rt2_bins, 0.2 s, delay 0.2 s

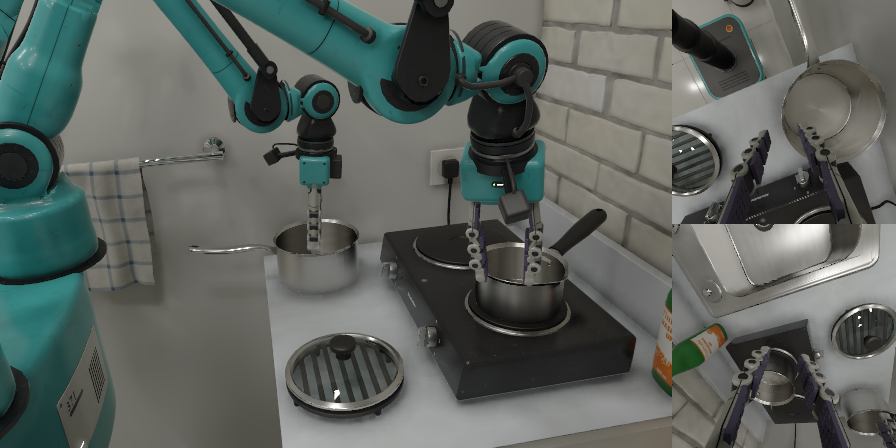R 652 -97 234, 18 19 -97, -86 50 -6, 42. L 461 283 137, -7 6 -100, 17 98 4, 42. Camera 370 -642 550, 13 91 -39, 98 -17 -6

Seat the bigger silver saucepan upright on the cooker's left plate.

0 128 128 128 128 128 128 163 127 129 108 128 128 128 164
